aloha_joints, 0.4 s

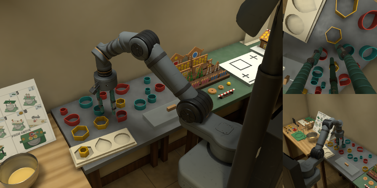R joints -3 -8 42 81 -18 67 25, 637 95 73, -1 0 -100, 54 84 0, 53. Torso joints 722. Base. Camera -233 677 944, 59 -53 -61, -68 -73 -2
[-0.057, -0.140, 0.739, 1.421, -0.310, 1.167, 0.444, 0.41, 0.722, 0.000, 0.000, 0.000]

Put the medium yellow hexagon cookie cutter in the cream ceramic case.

[0.039, -0.057, 0.871, 1.196, -0.351, 1.270, 0.343, 0.41, 0.722, 0.000, 0.000, 0.000]
